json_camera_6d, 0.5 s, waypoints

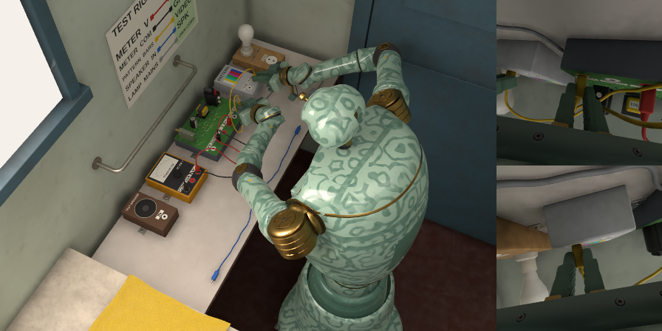R 31 -326 2176, -79 -7 60, -45 74 -50, 12. L -26 -212 2105, -49 -29 83, -81 51 -30, 12. Base. Camera 1684, -3 -56 -82
{"right": {"position": [0.031, -0.326, 2.176], "rotation": [0.410, 0.670, 0.619, -0.450, 0.739, -0.501], "gripper": 0.012}, "left": {"position": [-0.026, -0.212, 2.105], "rotation": [0.339, 0.809, 0.480, -0.805, 0.513, -0.297], "gripper": 0.012}, "base": [0.000, 0.000, 0.000]}

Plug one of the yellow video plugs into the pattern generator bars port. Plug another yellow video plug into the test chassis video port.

{"right": {"position": [0.031, -0.327, 2.175], "rotation": [0.409, 0.665, 0.625, -0.450, 0.743, -0.496], "gripper": 0.027}, "left": {"position": [-0.027, -0.212, 2.105], "rotation": [0.334, 0.808, 0.485, -0.810, 0.509, -0.291], "gripper": 0.027}, "base": [0.000, 0.000, 0.000]}
